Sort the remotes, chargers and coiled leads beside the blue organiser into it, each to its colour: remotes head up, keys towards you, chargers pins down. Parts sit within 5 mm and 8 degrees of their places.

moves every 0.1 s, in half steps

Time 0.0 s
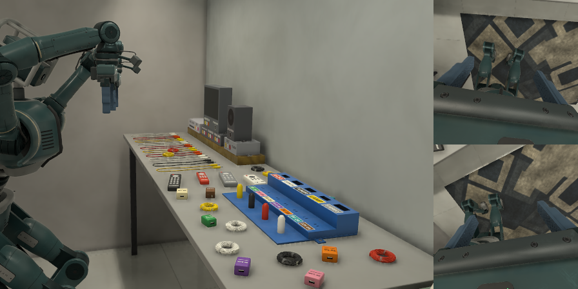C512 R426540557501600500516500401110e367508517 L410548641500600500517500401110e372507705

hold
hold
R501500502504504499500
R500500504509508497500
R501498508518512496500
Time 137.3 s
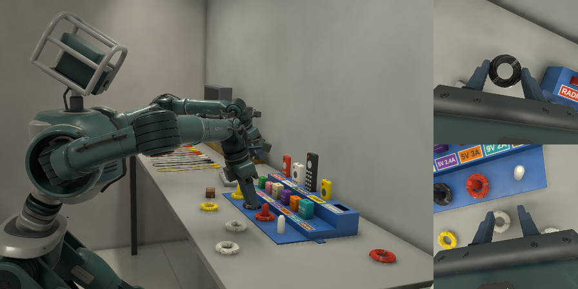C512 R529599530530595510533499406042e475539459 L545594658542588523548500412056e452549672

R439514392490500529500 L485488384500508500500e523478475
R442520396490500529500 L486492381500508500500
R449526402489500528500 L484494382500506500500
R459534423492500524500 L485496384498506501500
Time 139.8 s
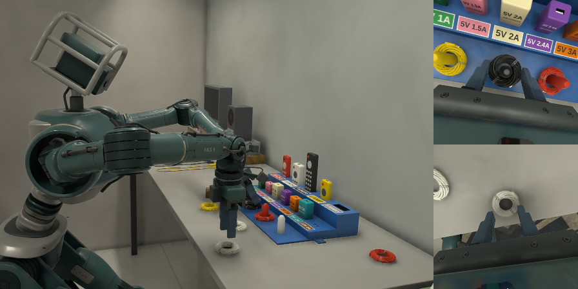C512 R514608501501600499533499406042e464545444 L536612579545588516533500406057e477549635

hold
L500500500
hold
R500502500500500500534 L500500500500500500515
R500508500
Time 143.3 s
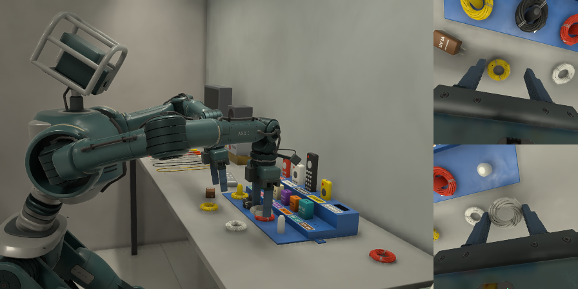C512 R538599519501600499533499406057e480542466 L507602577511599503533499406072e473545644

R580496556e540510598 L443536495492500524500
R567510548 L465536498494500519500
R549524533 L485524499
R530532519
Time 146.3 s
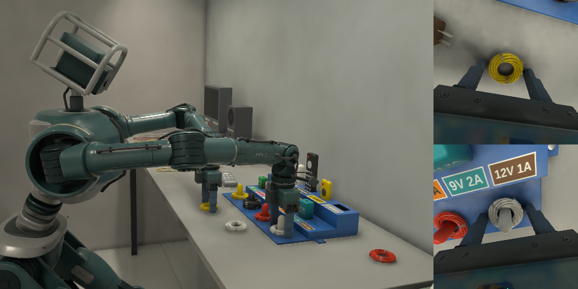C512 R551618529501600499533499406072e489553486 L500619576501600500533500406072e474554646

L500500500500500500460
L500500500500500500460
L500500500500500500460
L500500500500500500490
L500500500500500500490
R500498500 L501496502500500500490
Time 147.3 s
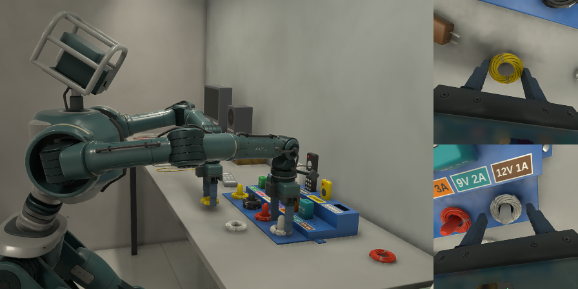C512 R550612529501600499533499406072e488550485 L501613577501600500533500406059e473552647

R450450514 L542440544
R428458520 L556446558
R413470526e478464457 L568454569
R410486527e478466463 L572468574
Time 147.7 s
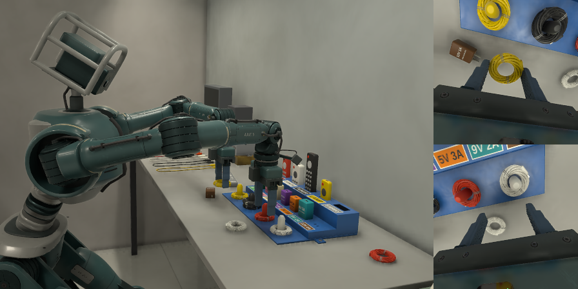C512 R537603533502600499533499406072e485543478 L512601589501600500533500406059e470548651

R415504525 L569484571
R427516521 L561500563
R451528516 L544522544
R471532509 L526532524
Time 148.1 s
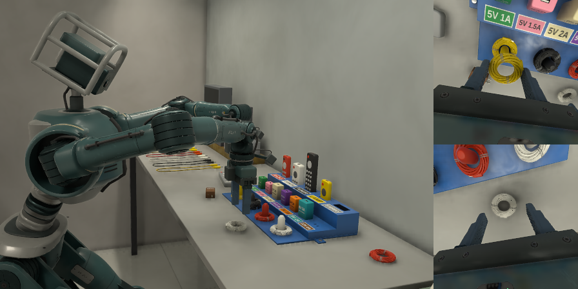C512 R522605537502600499533499406072e482540473 L524601602501600500533500406059e469550653

R487524505 L510526511
hold
hold
hold
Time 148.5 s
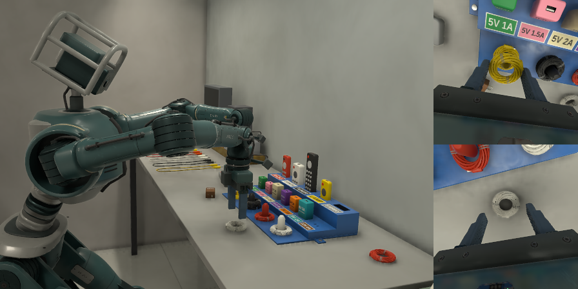C512 R521608537502600499533499406072e483542473 L526604603501600500533500406059e469551653

L501512497500500500507
L499524498
L499538498
L500540500
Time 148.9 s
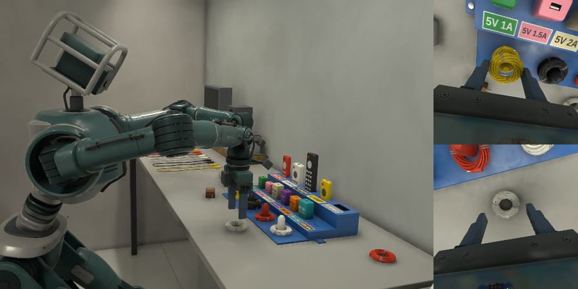C512 R521608537501600499533499406072e483542473 L526609603501600500533500406059e470553653

L500534500
L500524500e500504500
L500512500
hold
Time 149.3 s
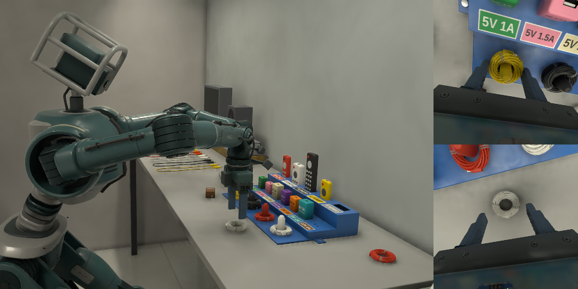C512 R521609537501600499533499406072e483542473 L526614603501600500533500406059e470555653

L500500500
hold
hold
hold
R500520500 L500500500500500500513
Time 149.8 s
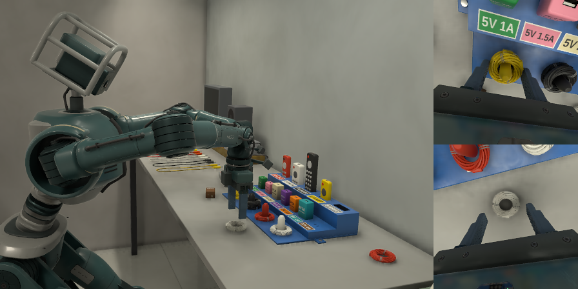C512 R521609537501600499533499406072e483542473 L526614603501600500533500406059e470555653

R500540500e504512500
R499546498e504514500
R500538500e504514500
R500528500e505514502
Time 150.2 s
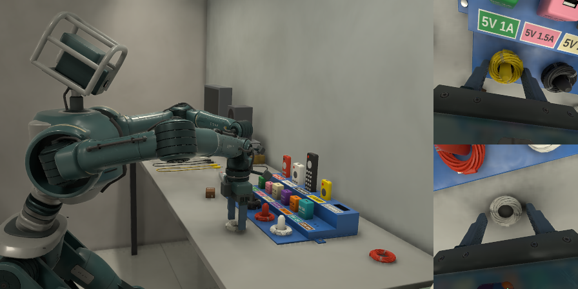C512 R520617537501600499533499406072e484545473 L526614603501600500533500406062e470555653

R500520500e502508499
R500510500
hold
R500500500
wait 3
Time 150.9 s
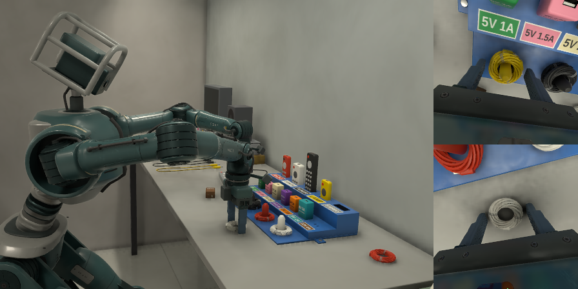C512 R521619537501600499534499406072e484546473 L526614603501600500533500406072e470555653

R500500500500500500460
R500500500500500500460
R500500500500500500460
R500500500500500500460
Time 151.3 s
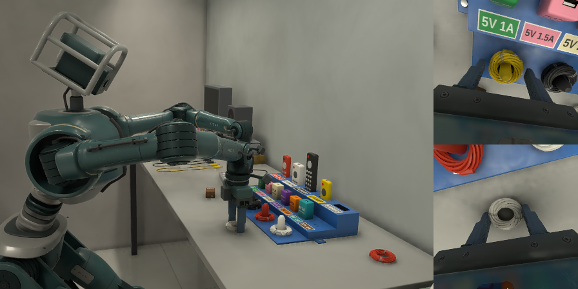C512 R521619537501600499534499406057e484546473 L526614603501600500533500406072e470555653

R500500500500500500490
R500500500500500500490
R500492500500500500490 L500490500
R500476500 L500472500
R508460497 L500458504497494503500
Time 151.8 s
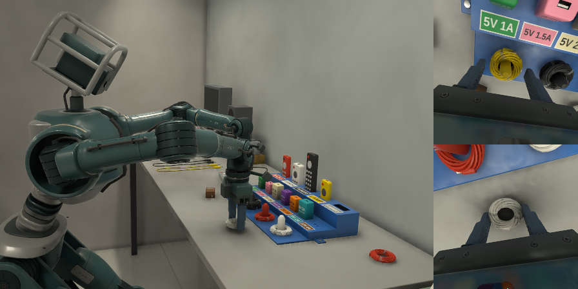C512 R521616537501600499534499406057e484545473 L526610603501600500533500406072e470554653

R521448494 L494456513495482510500
R539444490 L491462527495474515500
R558444485 L487468541494470517500
R575450479e505490526 L486476550491468516500
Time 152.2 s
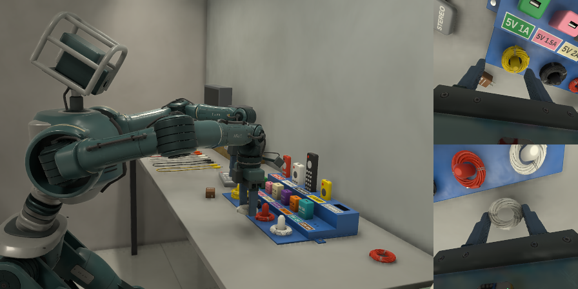C512 R530605535501600499533499406057e483543474 L524603609491599495550500413072e468552655

R587458474e509496535 L485482552489466517500
R587472476e513508542 L485486552489466517500
R582490478e515516548 L488490554487466516500
R564510483 L490492553487468516500
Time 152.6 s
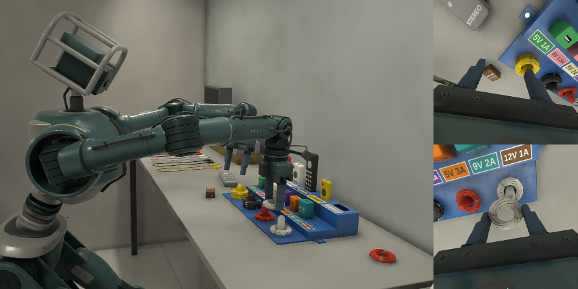C512 R547600530500600499533499406057e486544483 L521600620483597482570499428072e463552662

R540526487499500498500 L490494553486468514500
R521526492 L489494551485468512500
R509514497 L490494553485468512500
L490494553485468512500
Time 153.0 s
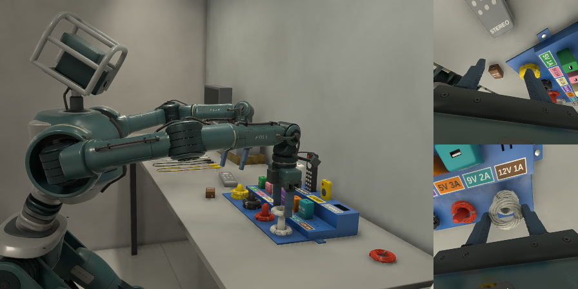C512 R551604529501600499533499406057e488547487 L519599631480592468585500447072e458555668

L492498552484466510500
L492500552484468508500
L494500553482468509500
L494500553481468507500
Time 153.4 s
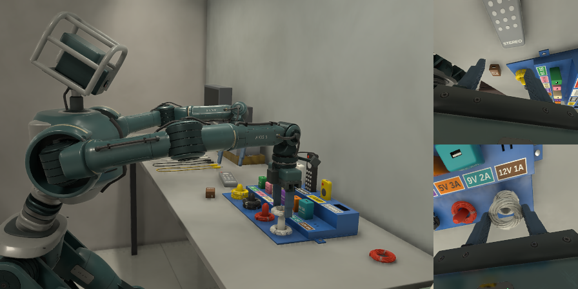C512 R551604529501600499533499406057e488547487 L517598642484586452595500468072e452558674

L494502553481468505500
R500500500 L494504553482468504500
L497506555482466502500
L497510555480466503500e465510521
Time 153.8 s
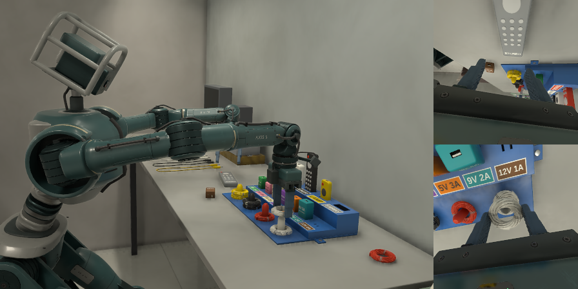C512 R551604529501600499533499406057e488547487 L516600654495578438600500492072e445561679

L497514555479468501500
L499520543483470500500
L500528530485472499500
L502526516489480498500
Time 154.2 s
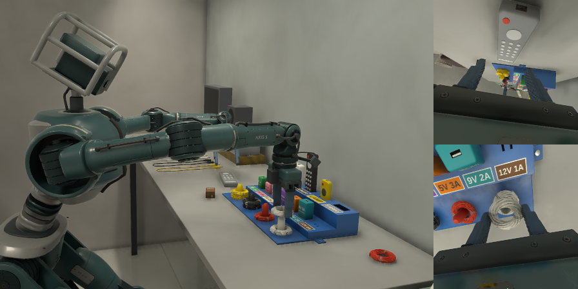C512 R551604529501600499533499406057e488547487 L515604662509570429599500513072e438564683

L503514508494490500500
hold
L499500498500500500500
hold
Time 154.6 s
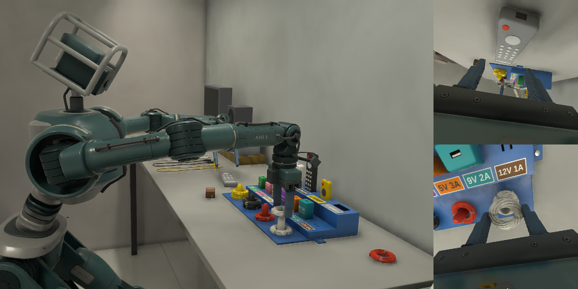C512 R551604529501600499533499406057e488547487 L515605662511569428599500515072e437565683

hold
hold
R500514500500500500507
R497528499
R499540498
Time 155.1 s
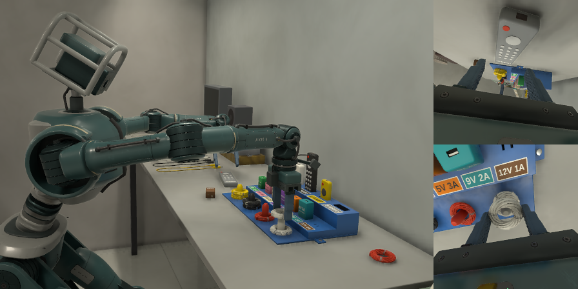C512 R551607529501600499533499406057e488549487 L515605662511569428599500515072e436565684

R499540498
R500534500
R500524500
R500512500
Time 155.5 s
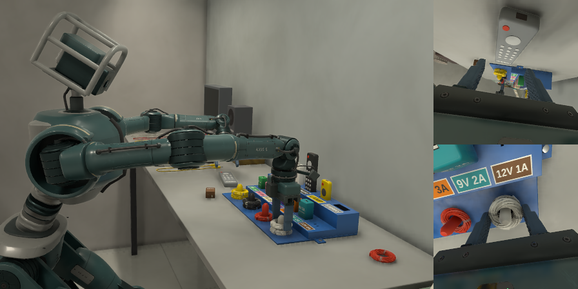C512 R551614529501600499533499406058e489552486 L515605662511569428599500515072e436565684

hold
hold
R500502500500500500514 L502526489
L504552477
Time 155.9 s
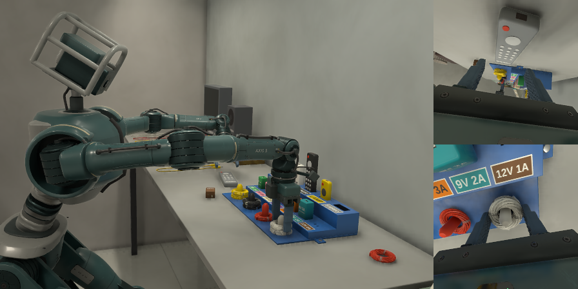C512 R551614529501600499533499406060e489552486 L515607662511569428599500515072e436566684

L504558475
L504542482
L501528487
L501520491
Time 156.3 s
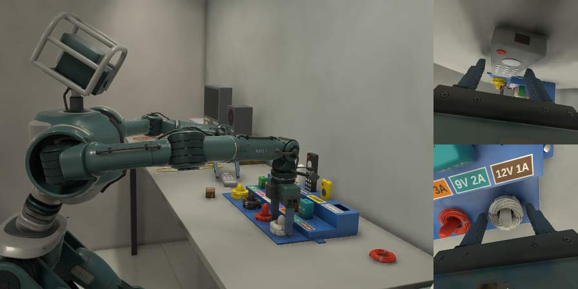C512 R551614529501600499533499406072e489552486 L516617657511569428599500515072e437569683

hold
hold
L500500500
hold
L500500500500500500460
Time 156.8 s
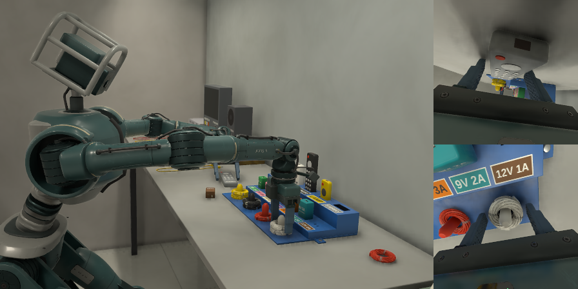C512 R551614529501600499533499406072e489552486 L516618657511569428599500515072e437569683

L500500500498500501460
L500500500498500501460
L500500500500500500460
L500500500500500500460
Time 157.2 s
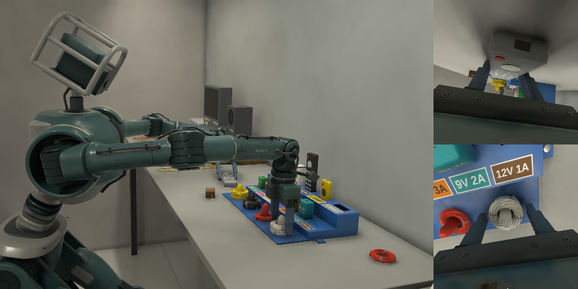C512 R551614529501600499533499406072e489552486 L516618657511568428599500515052e437570683

L500500500500500500490
R500498500 L500498500502500499490
R500484500 L500482500504502499490
R501466497e496478501 L499464496506506500500
R503452484 L499442485513514501500
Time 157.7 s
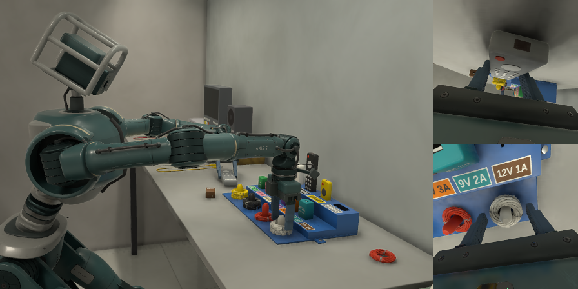C512 R551611529501600499533499406072e488551486 L516614657510570429599500514052e437568683

R507448466 L499432475520522501500
R513460436 L504432460526528501500
R518476415 L508440448528530500500
R520494399 L511448438527530499500
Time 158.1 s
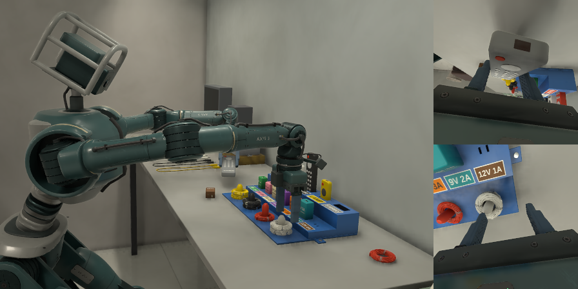C512 R554603517501600499533499406072e487547481 L517601649497581442600500495052e444561680

R520504397e491504463 L513454436526528497500e541460468
R519508406 L513460431528528494500e544460464
R517508419 L515462431527528492500e545462460
R513512436 L517468430525528493500e545468456
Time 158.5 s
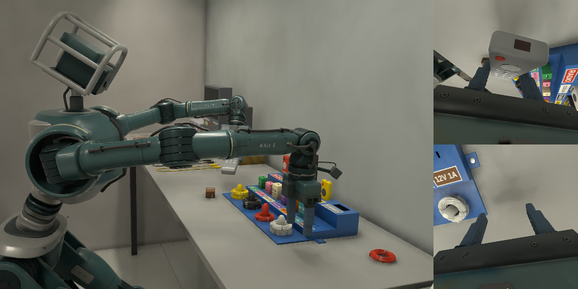C512 R558604497501600499533499406072e485549474 L520593635490591460597500475052e453553672

R510510452 L517470430524528491500e544466452
R505504473 L518472427524530489500e543466448
R501502491 L518472427524528489500e539466445
L520474427525528487500
